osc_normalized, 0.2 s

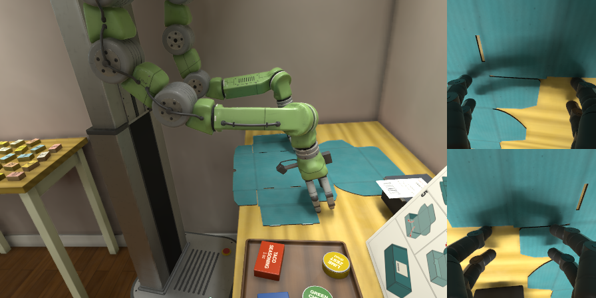R 543 -112 23, 24 12 -96, -22 97 6, 76, tips 18 -47 147, 18 45 146, -18 46 146, -18 -45 147. L 460 251 23, 27 -1 -96, -22 97 -7, 126, tips 19 73 147, 18 -74 147, -18 -74 147, -18 74 147. Base. Camera 504 -799 521, -29 85 -44, 96 27 -10

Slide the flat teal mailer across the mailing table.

[-0.103, -0.005, 0.003, 0.001, 0.000, -0.031, -0.21, 0.000, 0.000, 0.000, 0.000, 0.000, 0.000, 0.000, 0.000, 0.000, 0.000, 0.000, 0.000, -0.059, -0.001, -0.004, 0.001, 0.004, -0.042, -1.00, 0.000, 0.000, 0.000, 0.000, 0.000, 0.000, 0.000, 0.000, 0.000, 0.000, 0.000, 0.000, 0.000, 0.000, 0.000]
